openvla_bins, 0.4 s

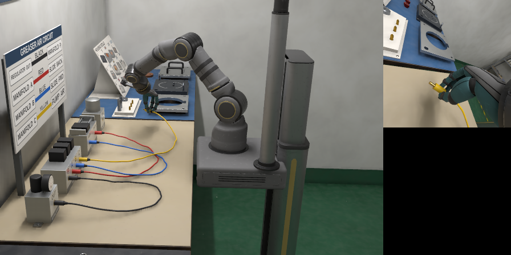R -182 -77 2033, -6 91 40, 69 -25 68, 7, tips 12 29 105, 21 48 106, 5 48 105. Base. Camera 1558, 3 -93 -35

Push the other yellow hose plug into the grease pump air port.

96 139 121 128 73 107 0 128 128 128 128 128 128 128 128 128 128 128 128
